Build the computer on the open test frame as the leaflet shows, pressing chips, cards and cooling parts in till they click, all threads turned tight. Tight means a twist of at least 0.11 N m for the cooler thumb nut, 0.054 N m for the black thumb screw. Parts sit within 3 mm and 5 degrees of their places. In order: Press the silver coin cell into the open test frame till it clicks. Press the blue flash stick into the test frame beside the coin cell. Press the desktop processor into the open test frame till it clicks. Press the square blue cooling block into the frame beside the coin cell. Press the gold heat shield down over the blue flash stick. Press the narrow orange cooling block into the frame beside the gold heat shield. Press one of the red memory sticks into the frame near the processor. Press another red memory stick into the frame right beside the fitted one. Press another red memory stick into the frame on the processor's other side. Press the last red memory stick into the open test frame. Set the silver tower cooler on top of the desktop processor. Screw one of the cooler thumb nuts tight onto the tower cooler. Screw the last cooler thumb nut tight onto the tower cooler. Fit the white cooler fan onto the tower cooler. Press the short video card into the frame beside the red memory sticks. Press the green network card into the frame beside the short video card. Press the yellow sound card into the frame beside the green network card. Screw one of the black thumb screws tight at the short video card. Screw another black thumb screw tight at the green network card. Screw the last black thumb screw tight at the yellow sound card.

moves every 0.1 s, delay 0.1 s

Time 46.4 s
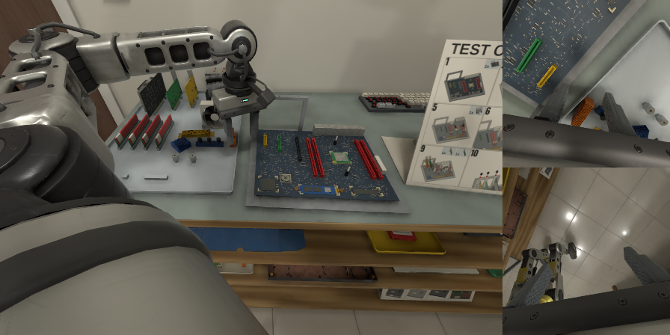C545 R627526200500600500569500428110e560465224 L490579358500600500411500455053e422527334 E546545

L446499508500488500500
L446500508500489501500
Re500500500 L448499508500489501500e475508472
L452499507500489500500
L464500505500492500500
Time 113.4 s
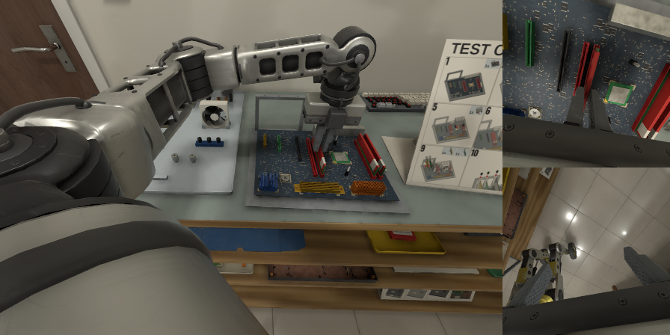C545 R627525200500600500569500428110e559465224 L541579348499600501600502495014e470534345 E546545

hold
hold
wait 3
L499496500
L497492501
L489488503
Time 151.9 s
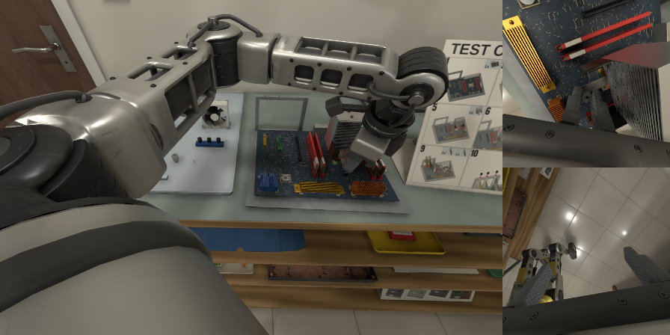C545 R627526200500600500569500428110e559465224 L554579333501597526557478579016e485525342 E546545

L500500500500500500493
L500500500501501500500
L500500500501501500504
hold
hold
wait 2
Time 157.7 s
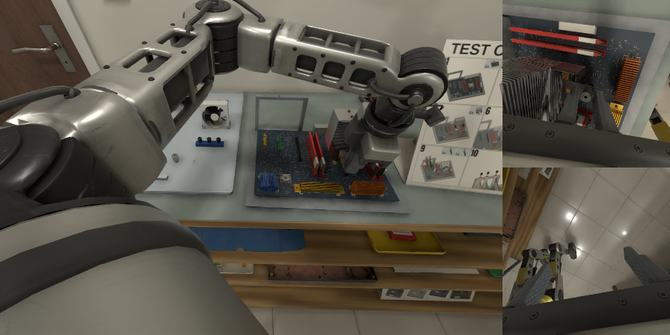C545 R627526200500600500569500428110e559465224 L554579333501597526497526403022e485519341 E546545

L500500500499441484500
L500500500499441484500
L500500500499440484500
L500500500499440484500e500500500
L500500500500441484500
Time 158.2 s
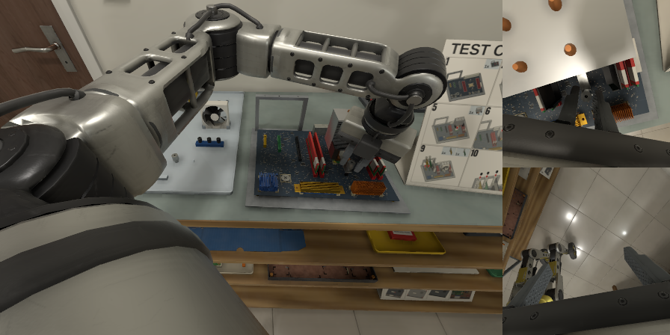C545 R627526200500600500569500428110e559465224 L554579333502597525589510455022e485522342 E546545

L500500500500441485500
L500500500499441484500
L500500500499440484500
L500500500499444485488
L500500500499465491500
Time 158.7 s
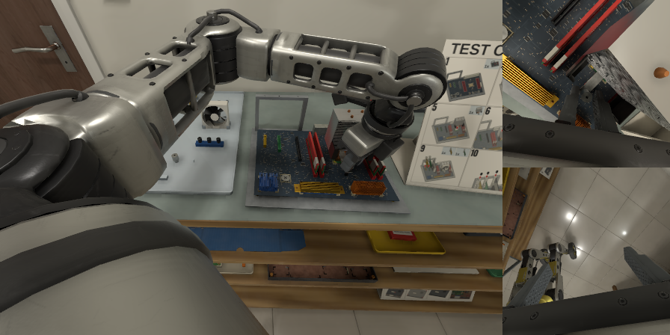C545 R627526200500600500569500428110e559465224 L554579333502597526580483558022e485523342 E546545

L500500500500487497500
L500500500
hold
hold
hold
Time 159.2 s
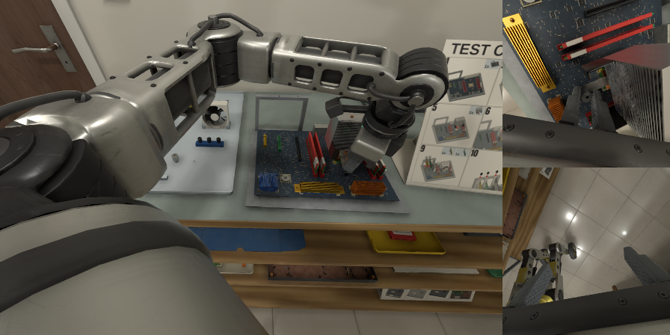C545 R627526200500600500569500428110e559465224 L554579333501597526557478579017e485524342 E546545

L500500500500500499493
hold
hold
L500500500501524506500
L500500500501548513500
L500500500502558515500e501491499
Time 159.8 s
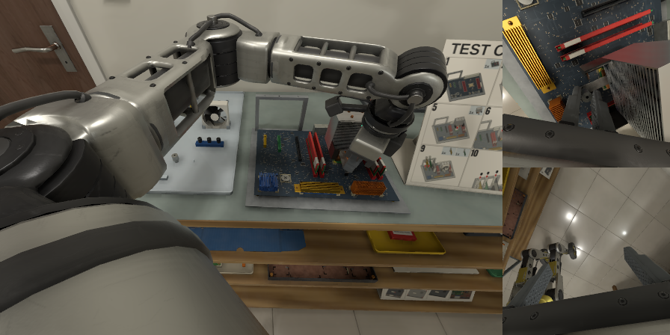C545 R627526200500600500569500428110e559465224 L554579333502597525567480572017e485524342 E546545

L500501500502559515500
L500501500501560515500
L500501500501560516500
L499500500501559516500
L500500500501559517500
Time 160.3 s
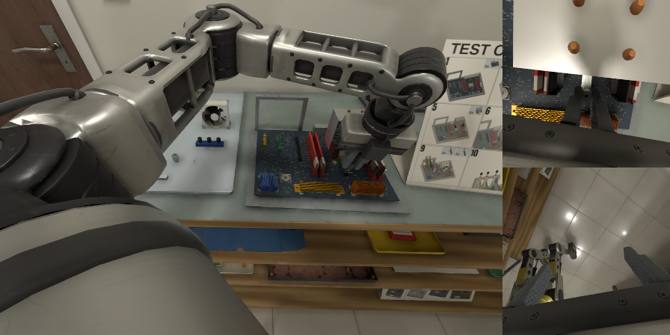C545 R627526200500600500569500428110e559465224 L554579333502597526596505473015e485521342 E546545

L500500500501559517500
L500500500502560517500
L500501500502560517500e501494499
L499501500502560517500
L499501500502559517500
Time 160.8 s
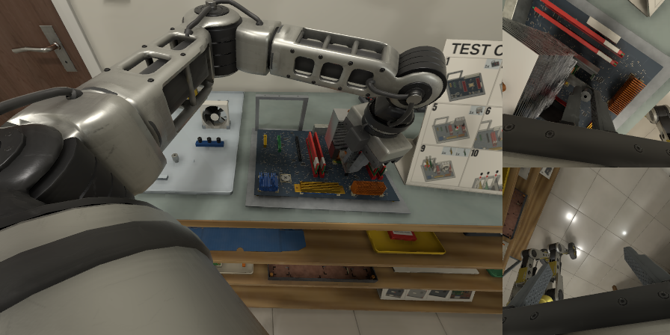C545 R627526200500600500569500428110e559465224 L554579333502597525517524405016e485520342 E546545

L500501500502559516500
L500501500501560516500
L500501500501560516500
L500501500501559516500e501495499
L500502500501559516500
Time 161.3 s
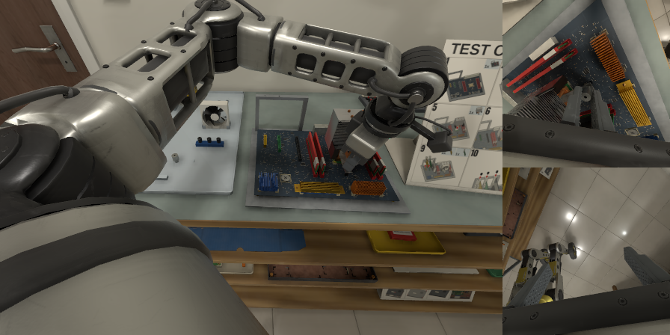C545 R627526200500600500569500428110e559465224 L554578333501597525419516444015e485518341 E546545

L500502500501560516500
L500501500501560516500
L499501500501560516500
L499501500501559517500
L499501500501559517500e503495498
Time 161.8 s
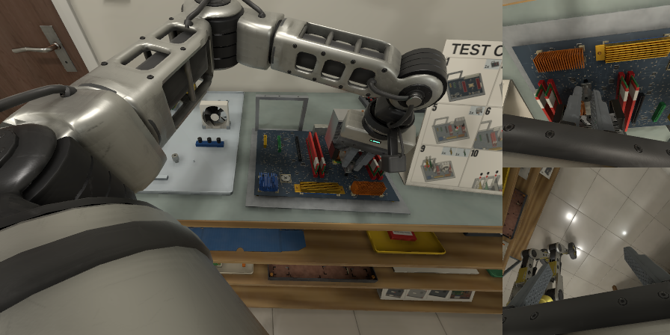C545 R627526200500600500569500428110e559465224 L554579333502597526412490547015e485517341 E546545

L500501500501559517500
L500501500502560517500
L500501500502556516510
L500501501502536511506
hold
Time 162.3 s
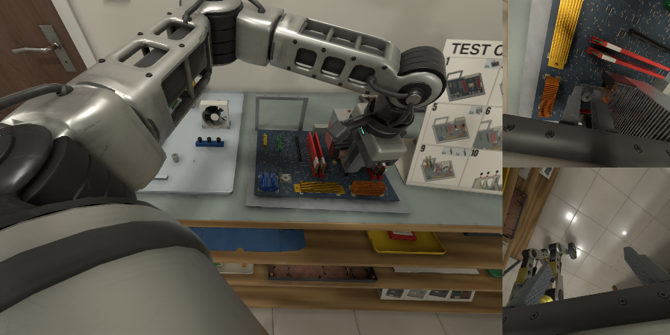C545 R627526200500600500569500428110e559465224 L554579333502597525503475597026e485515341 E546545

hold
hold
hold
L500500500500476493500
L500500499499452487500
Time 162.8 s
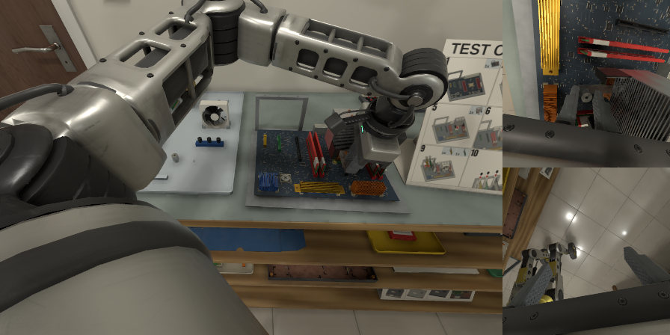C545 R627526200500600500569500428110e559465224 L554579333501597526512474596022e485515340 E546545

L499500499499442484500e500500500
L500500500499441484500
L500500500499440484500
L500500501499440484500
L500500501499441484500
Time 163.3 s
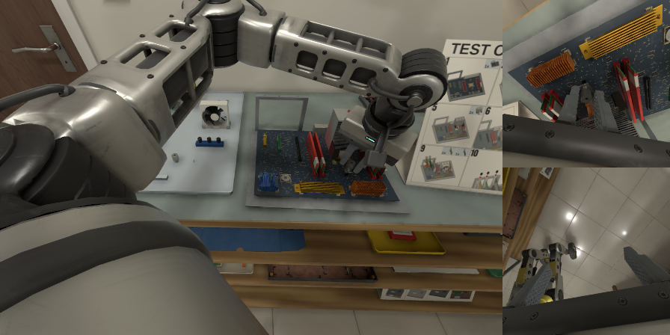C545 R627526200500600500569500428110e559465224 L554579333501597526424484563022e485516341 E546545

L500500500499441484500
L500500500499440484500e500500500
L500500500499440484500
L500500500500441484500
L500500500500441484500
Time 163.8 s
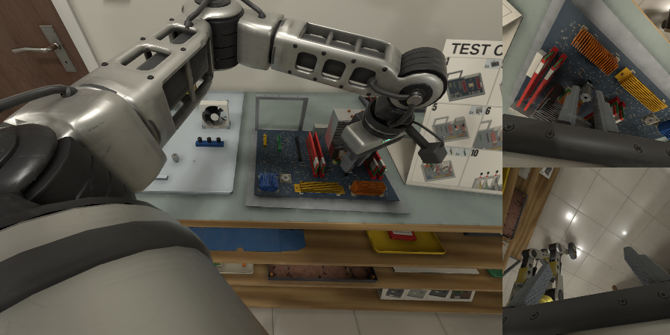C545 R627526200500600500569500428110e559465224 L554579333501597526414514452022e485517341 E546545

L500500500499441484500
L500500500499440484500
L500500500499440484500
L500500499499441484500e500500500
L500500500499441484500
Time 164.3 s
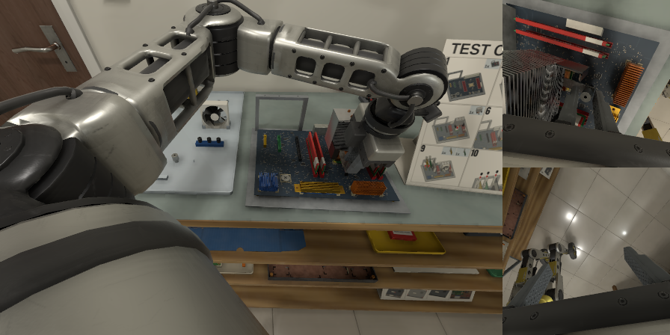C545 R627526200500600500569500428110e559465224 L554579333501597526508525404022e485520341 E546545

L500500500499441484500
L500500500499440484500
L500500500499440484500
L500500500499441485500
L500500500499441485500
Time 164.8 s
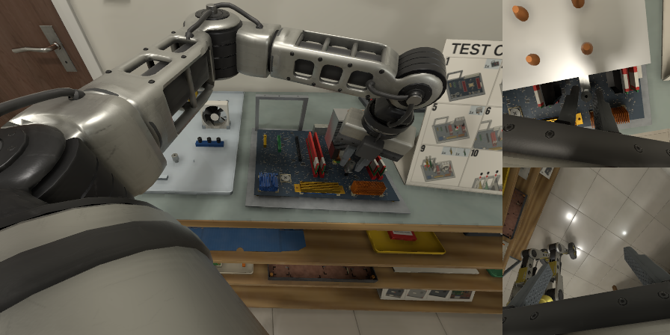C545 R627526200500600500569500428110e559465224 L554579333502597525593508465022e485521342 E546545

L500500500500440484500e501503500
L500501500500440484500
L500500500499441484500
L500500500499445485488
L500500500499465491500
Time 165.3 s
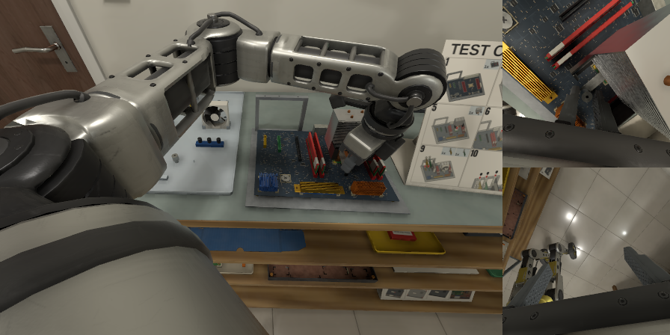C545 R627526200500600500569500428110e559465224 L554579333502597526580483557022e485524342 E546545

L500500500500486497500e500499500
hold
L500500500501500499494
hold
hold
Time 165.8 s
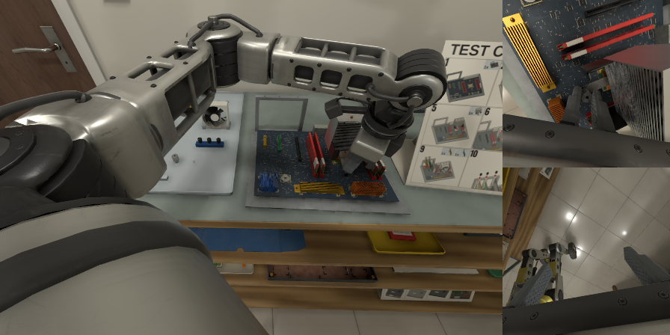C545 R627526200500600500569500428110e559465224 L554579333501597525556478580016e485525342 E546545

L500500500501524506500
L500500500501548513500
L500500500501559515500
L500501500501560515500
L500501499501560515504e501493499
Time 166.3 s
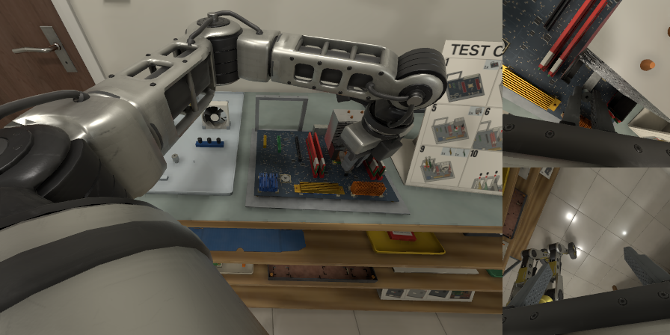C545 R627526200500600500569500428110e559465224 L554579333502597525596491527015e485524342 E546545

L500501499501559516500
L499500499501559516500
L499500500501560517500
L499500500501560517500
L499500500502559518500
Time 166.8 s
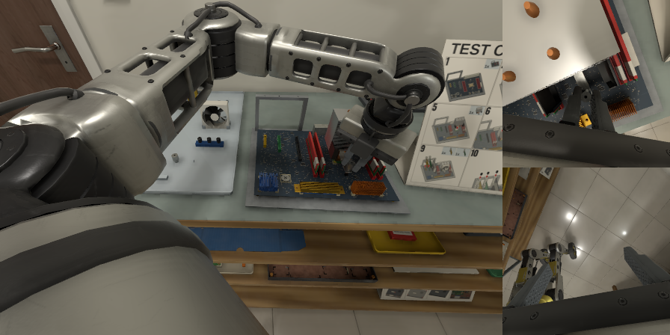C545 R627526200500600500569500428110e559465224 L554579333503597525575514435015e484521342 E546545

L499501500502559517500e503492498
L499501500502560517500
L499501500502560517500
L499501500502559517500
L499501501502559516500
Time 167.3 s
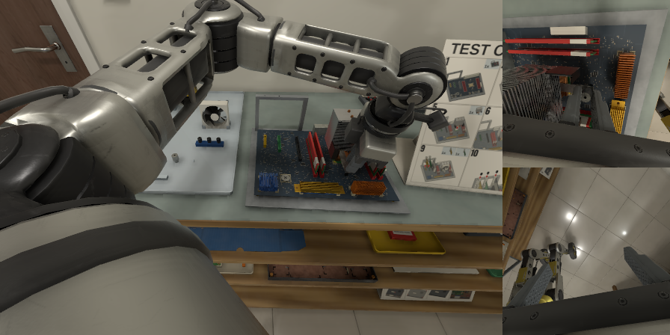C545 R627526200500600500569500428110e559465224 L554579333501597525462523411016e485518341 E546545

L499501501502560516504
L499501501502560516500
L499501501501559516500
L500501501501559516504
L500501501501559516500e500494499
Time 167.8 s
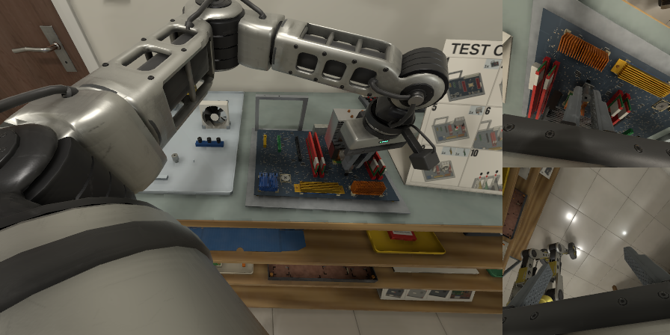C545 R627526200500600500569500428110e559465224 L554579333501597526400502495014e485517341 E546545

L499501501501560516500
L499500501501560517500
L500501501501559517500
L500501500502559517500
L500501500502560517500
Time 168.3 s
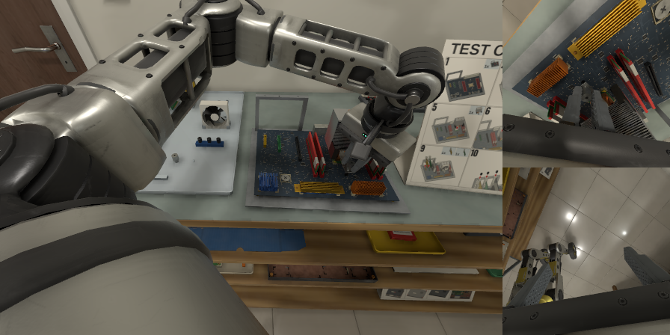C545 R627526200500600500569500428110e559465224 L554579333502597525451480585016e485516341 E546545

L500501500502556516510
L499501501502535510506
L500500501502513504500
hold
hold
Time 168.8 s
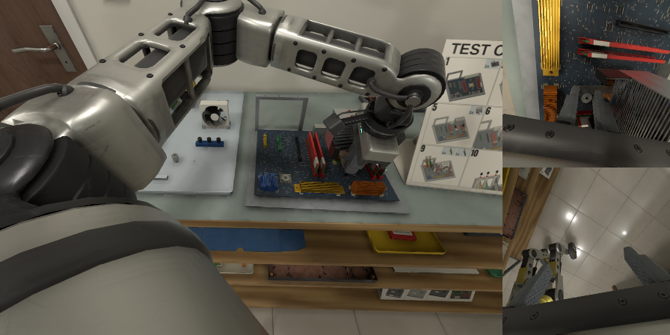C545 R627526200500600500569500428110e559465224 L554579333502597526516474595022e485515341 E546545

L500500500500500500500
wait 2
L500500500500476494500e499498500
L500500500499452487500
L500500500499441484500
L500501500499441484500
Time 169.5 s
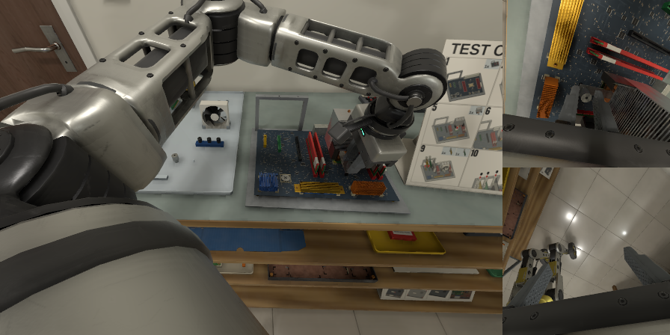C545 R627526200500600500569500428110e559465224 L554579333501597526481475595022e485515341 E546545

L500500500499441484500
L500500500499440484500e500500500
L500500500499440484500
L500500500499441484500
L500500500499441484500
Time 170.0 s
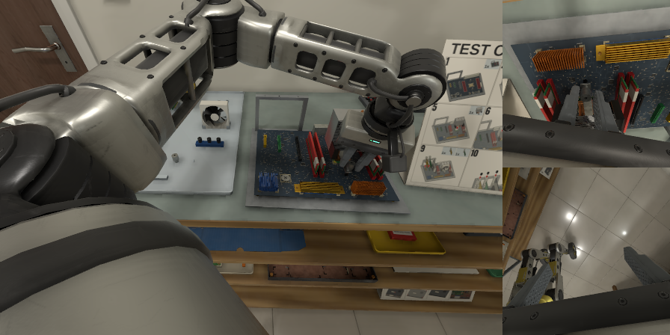C545 R627526200500600500569500428110e559465224 L554579333501597526403495525022e485516341 E546545

L500500500499440484500
L500500500500440484500
L500500500500441484500e500500500
L500501499499441484500
L500500500499441484500
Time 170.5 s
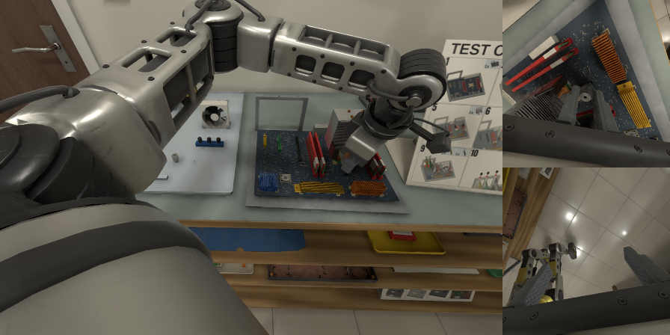C545 R627526200500600500569500428110e559465224 L554579333502596526435521427022e485518341 E546545

L500500500499440484500
L500500500499440484500
L500500500499441484500
L500500500499441484500e500501500
L500500500499441484500
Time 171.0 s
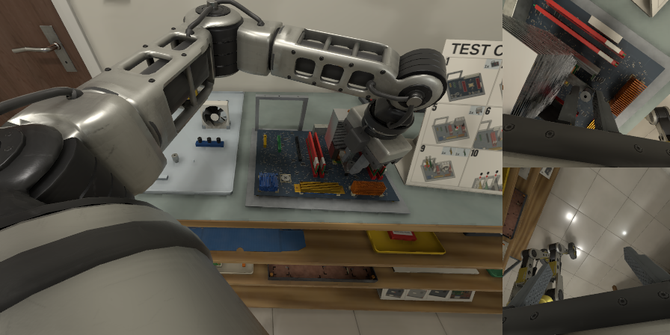C545 R627526200500600500569500428110e559465224 L554579333502597526540523411022e485520342 E546545

L500500500499441484500
L500500500499440484500
L500500500499440485500
L501500500499441485500
L500500500500441484500
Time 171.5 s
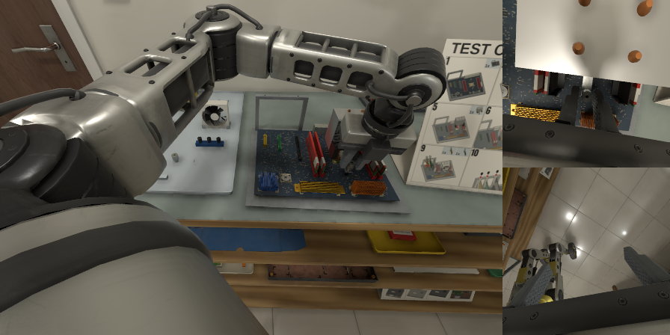C545 R627525200500600500569500428110e559465224 L554579333502597525600499497022e485522342 E546545

L500500500500440484500e501503500
L500500500499444485488
L500500500499465490500
L500501500500487496500
hold
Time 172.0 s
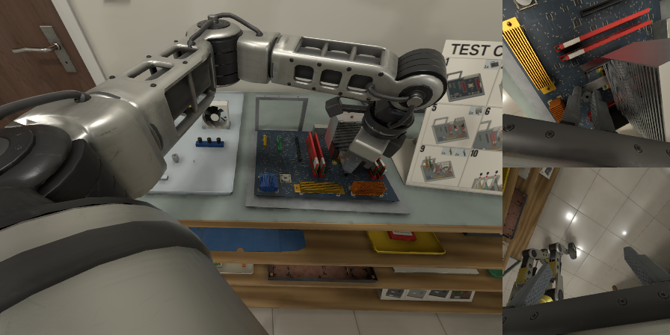C545 R627526200500600500569500428110e559465224 L554579333502597526558478578016e485524342 E546545

L500501500500500500494
hold
hold
L500501500501524506500
L500501500501548512500
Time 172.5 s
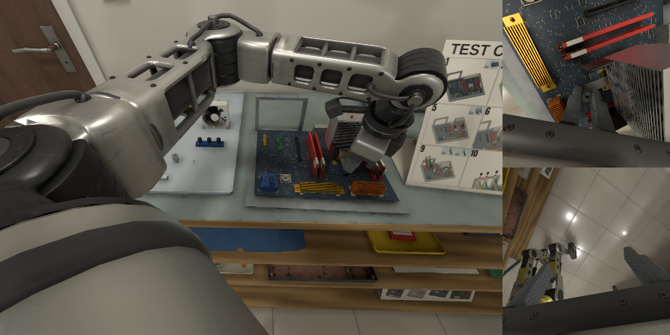C545 R627526200500600500569500428110e559465224 L554579333501597525557478580016e485524342 E546545

L500501500501559516500
L500501500501560516500e501492499
L500501500501560516504
L500501500501560515500
L499501500501560516500
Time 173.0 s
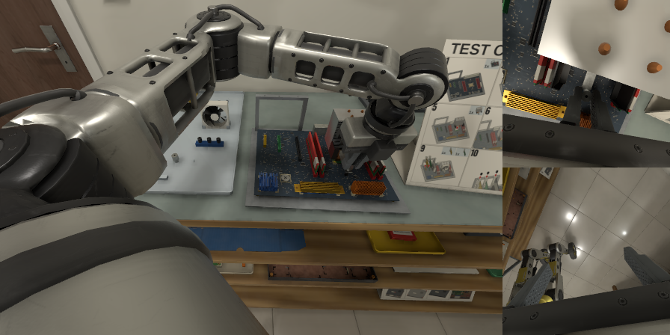C545 R627526200500600500569500428110e559465224 L554579333501597526600500495014e485522342 E546545

L499500500501559517500
L499500500501559517500
L499501500502560517500
L499501500502560517500e504494498
L499501500502559517504
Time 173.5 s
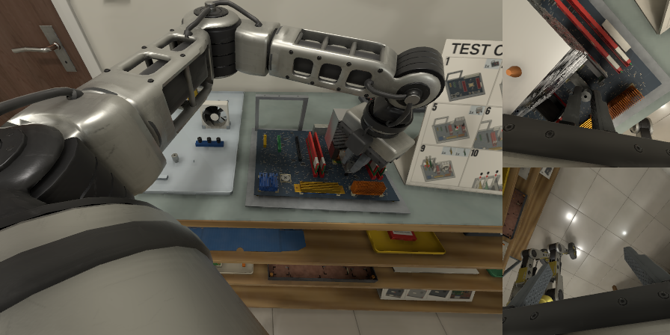C545 R627526200500600500569500428110e559465224 L554579333503597525539522410016e484520342 E546545

L499501500502559517500
L499501500502560517500
L500501500502560516500
L500501500502560516500
L500501500501560516500e501495499
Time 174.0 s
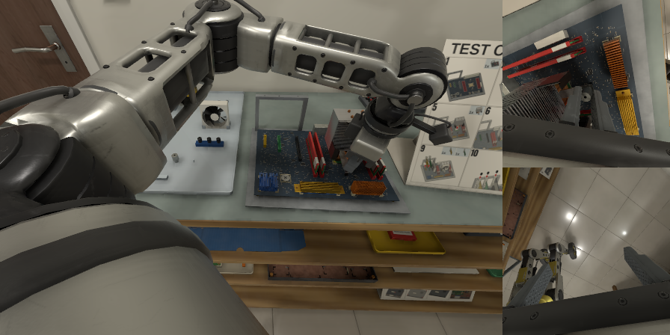C545 R627526200500600500569500428110e559465224 L554579333501597525434520428016e485518341 E546545

L500501500501559516500
L500501500501559516504
L500501500501560516500
L499501500501560516500
L499501500501559517500
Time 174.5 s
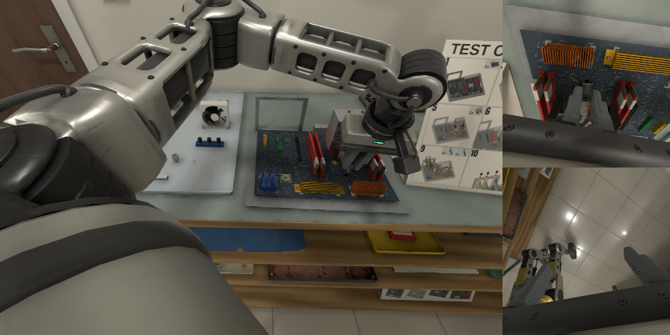C545 R627526200500600500569500428110e560465224 L554579333502597526404495527015e485517341 E546545

L499501500501559517500e502493498
L499501500502559518500
L500501500502560518500
L500501500502556516510
L500501500501535510506
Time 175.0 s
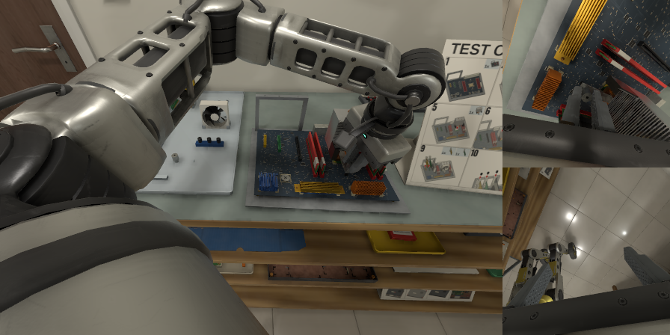C545 R627526200500600500569500428110e559465224 L554579333502597525483475595016e485515341 E546545

L500500501501513504500
hold
L500500500501500500500
L500500500
hold
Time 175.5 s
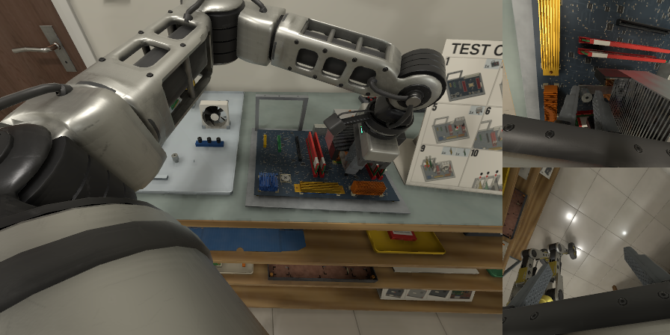C545 R627526200500600500569500428110e559465224 L554579333502597526516474595022e485515340 E546545

hold
hold
L500500500500476494500
L500500500499452487500
L500500500499442484500
L500500500499441484500
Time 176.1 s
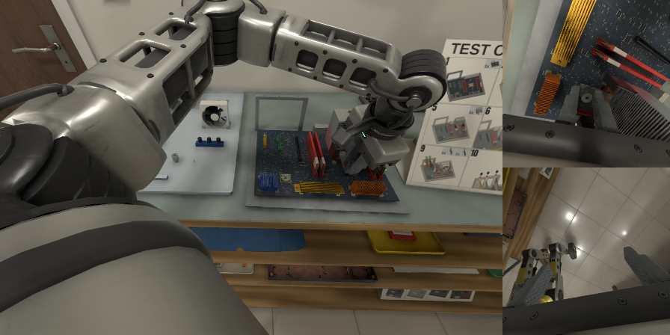C545 R627526200500600500569500428110e559465224 L554579333502597526470476592022e485515341 E546545

L500500500499440484500
L500500500499440484500e500500500
L500500500499440484500
L500500500499441484500
L500500500499441484500
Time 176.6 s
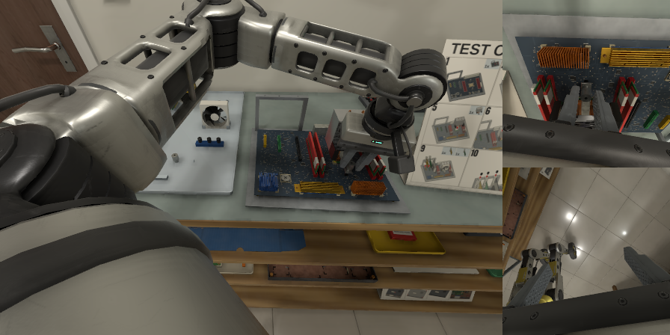C545 R627526200500600500569500428110e559465224 L554579333501597526403495525022e485516341 E546545

L500500500499441484500
L500500500500440484500
L500500500500440484500e500500500
L500501500499441484500
L500500500499441484500
